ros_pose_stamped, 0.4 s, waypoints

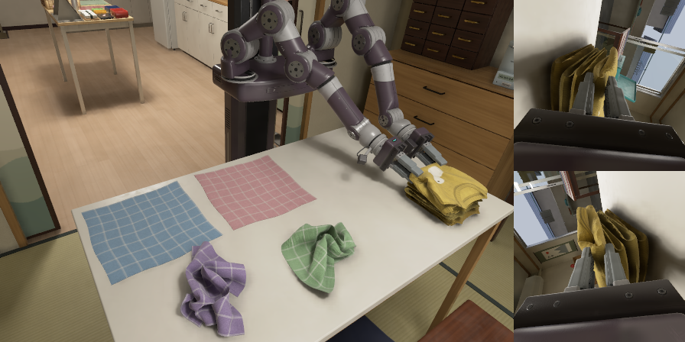R 651 63 860, 95 13 -30, -30 0 -95, 20. L 651 180 859, 95 -4 -30, 30 0 95, 20. Base. Camera 1096 -802 1420, -69 47 -56, 54 84 4
right_pose: {position: {x: 0.6506, y: 0.0633, z: 0.8596}, orientation: {x: -0.595, y: 0.543, z: -0.381, w: 0.454}}
right_gripper: {position: 0.0200}
left_pose: {position: {x: 0.6511, y: 0.1798, z: 0.8593}, orientation: {x: 0.580, y: 0.561, z: 0.405, w: 0.430}}
left_gripper: {position: 0.0200}
base: {forward: 0.0000, left: 0.0000, turn_left: 0.000}

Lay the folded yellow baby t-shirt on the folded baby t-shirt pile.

right_pose: {position: {x: 0.6170, y: 0.0636, z: 0.8680}, orientation: {x: -0.605, y: 0.554, z: -0.367, w: 0.439}}
right_gripper: {position: 0.0282}
left_pose: {position: {x: 0.6145, y: 0.1796, z: 0.8695}, orientation: {x: 0.587, y: 0.569, z: 0.394, w: 0.419}}
left_gripper: {position: 0.0278}
base: {forward: 0.0001, left: -0.0002, turn_left: 0.000}
